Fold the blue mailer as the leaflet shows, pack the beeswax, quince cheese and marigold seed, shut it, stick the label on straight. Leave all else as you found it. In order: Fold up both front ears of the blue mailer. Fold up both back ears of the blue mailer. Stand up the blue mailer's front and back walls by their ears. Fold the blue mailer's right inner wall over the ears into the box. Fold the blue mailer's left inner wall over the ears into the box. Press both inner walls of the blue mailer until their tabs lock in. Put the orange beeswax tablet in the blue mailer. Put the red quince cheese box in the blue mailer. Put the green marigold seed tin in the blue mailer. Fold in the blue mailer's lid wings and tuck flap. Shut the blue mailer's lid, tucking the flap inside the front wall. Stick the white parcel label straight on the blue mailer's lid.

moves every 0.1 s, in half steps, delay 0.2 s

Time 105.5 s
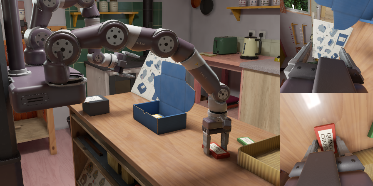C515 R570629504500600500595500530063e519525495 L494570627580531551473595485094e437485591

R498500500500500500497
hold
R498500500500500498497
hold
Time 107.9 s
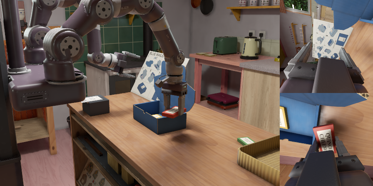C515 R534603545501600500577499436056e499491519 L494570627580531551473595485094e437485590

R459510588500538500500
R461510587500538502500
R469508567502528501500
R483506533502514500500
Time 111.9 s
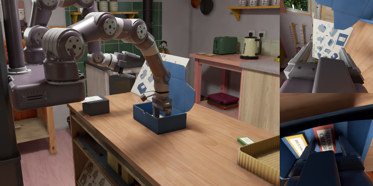C515 R525628571500600500547500412082e493518538 L494570627580531551473595485094e437485591

R500426498
R500406498
R502408489502500500500
R515436457507502494500
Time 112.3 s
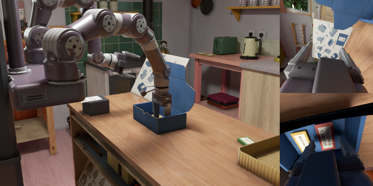C515 R524620571500600500547500412082e493511537 L494570628580531551473595485094e437485591

R528468419513506487500
R538484401514508482500
R544486399514508480500
R554490407513506476500
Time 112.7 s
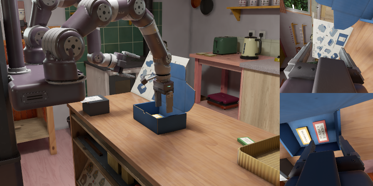C515 R527606563506600506545502411082e492495530 L494570628580531551473595485094e437485591

R564496413510508475500
R571500417509508475500
R576504420507508476500
R585506426506508474500
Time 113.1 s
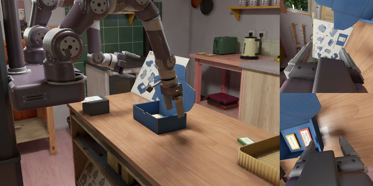C515 R539604543522596515541504409082e496488516 L494570627580531551473595485094e437485591

R593508435506508474500
R601510451506508474500
R606514469506510474500
R608516478506510472500
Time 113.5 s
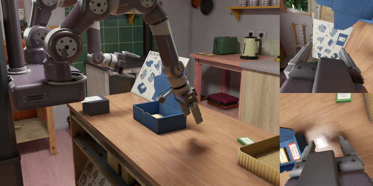C515 R556605528540590517536502407082e503492506 L494570627580531551473595485094e437485591

R607516483506508472500
R605520485506508474500
R604524490508508473500
R603532494508508473500
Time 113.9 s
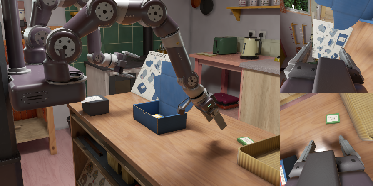C515 R579608523557580518530500405082e510504502 L494570627580531551473595485094e437485591

R594532498509506475500
R558520501505504485500
hold
R500500502501500496500
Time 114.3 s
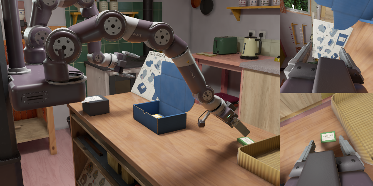C515 R601614521571568519525500403082e516523500 L494570627580531551473595485094e437485590

hold
hold
hold
hold
